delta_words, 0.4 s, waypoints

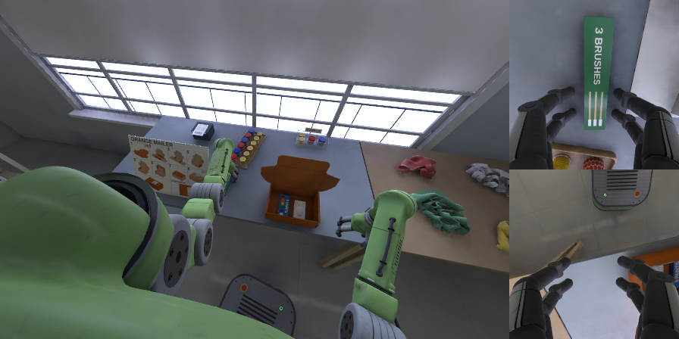R 373 666 205, 0 100 0, -91 0 42, 69, tips 18 -42 147, 18 42 146, -18 42 147, -18 -42 146. L -155 803 568, -5 100 1, -99 -5 16, 55, tips 18 36 146, 18 -36 146, -18 -35 146, -18 36 147. Base. Camera 1600, 0 79 62, 100 0 0

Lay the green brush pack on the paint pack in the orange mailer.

R near 1 tipaway 0 open 1t500500500i500500500m500500500r500500500 L down 2 tipaway 0 close 8t500494500i500506500m500505500r500494500 B500500500
